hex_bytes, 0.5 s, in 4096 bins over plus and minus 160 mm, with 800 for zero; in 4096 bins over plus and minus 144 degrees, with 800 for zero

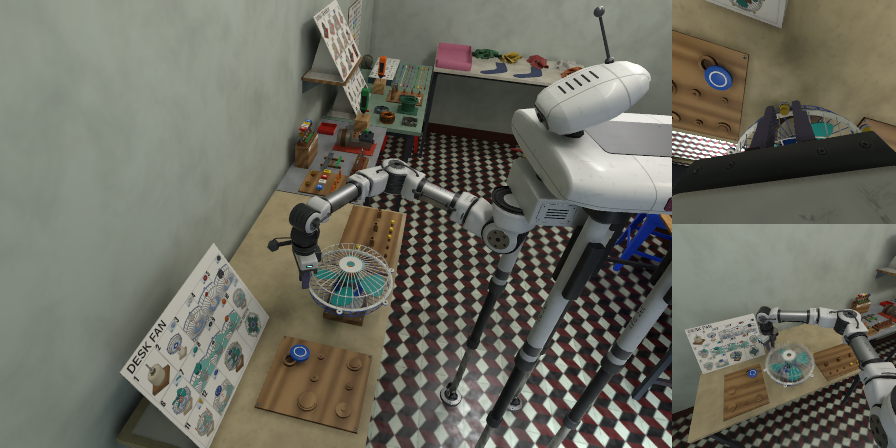R -45 898 898, 0 100 -1, -29 1 96, 23. Base. Camera 1044, 3 61 79, 100 -5 0

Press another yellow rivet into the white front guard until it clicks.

68190D4257FB7FC883C9A800800800
